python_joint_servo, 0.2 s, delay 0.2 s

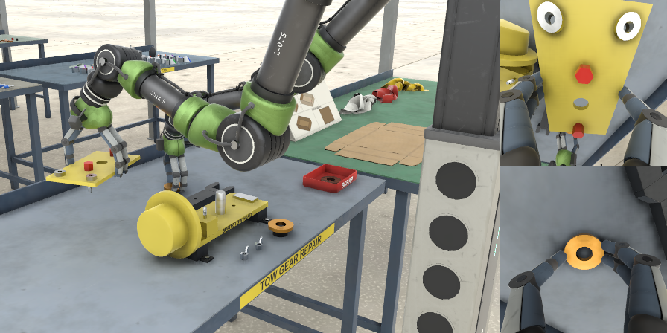R joints -15 34 41 -37 -50 -117, 685 -111 16, 0 0 -100, -86 51 0, 51, tips 0 -34 145, 12 34 146, -12 34 146. L joints -1 14 99 -13 -74 -161, 607 234 178, 0 0 -100, 95 31 0, 104, tips 0 59 145, 12 -62 147, -12 -62 147. Torso joints 738. Base. Camera -292 1001 565, 52 -79 -32, -84 -55 2
right.servo_j([-0.261, 0.587, 0.716, -0.637, -0.878, -2.035])
right.gripper.move(0.051)
right.move_thumb(0.000, -0.034, 0.145)
right.move_index(0.012, 0.034, 0.146)
right.move_middle(-0.012, 0.034, 0.146)
left.servo_j([-0.022, 0.236, 1.734, -0.225, -1.299, -2.817])
left.gripper.move(0.104)
left.move_thumb(0.000, 0.059, 0.145)
left.move_index(0.012, -0.062, 0.147)
left.move_middle(-0.012, -0.062, 0.147)
torso.move(0.738)
base.move(0.000, 0.000, 0.000)

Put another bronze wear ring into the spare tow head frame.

right.servo_j([-0.260, 0.587, 0.711, -0.638, -0.874, -2.033])
right.gripper.move(0.025)
right.move_thumb(0.000, 0.014, 0.120)
right.move_index(0.012, -0.007, 0.131)
right.move_middle(-0.012, -0.007, 0.131)
left.servo_j([-0.022, 0.240, 1.742, -0.224, -1.311, -2.819])
left.gripper.move(0.090)
left.move_thumb(0.000, 0.001, 0.134)
left.move_index(0.012, -0.014, 0.143)
left.move_middle(-0.012, -0.015, 0.143)
